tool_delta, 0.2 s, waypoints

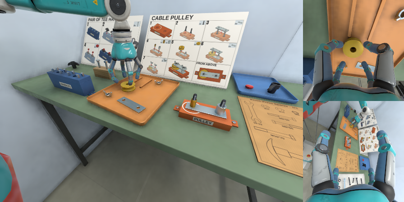R 333 -95 -53, -59 40 70, 75 -4 66, 126, tips 0 -73 123, 72 0 123, 0 72 123, -72 0 123. L -95 171 409, -1 100 0, 90 1 43, 66, tips 0 39 123, 40 0 123, 0 -40 123, -40 0 123. Base. Head 35 34. Camera 222, 0 56 83, 100 0 0

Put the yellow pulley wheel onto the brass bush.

R500500500 L501500503500500500501i500500500m500500500r500500500 B500500500
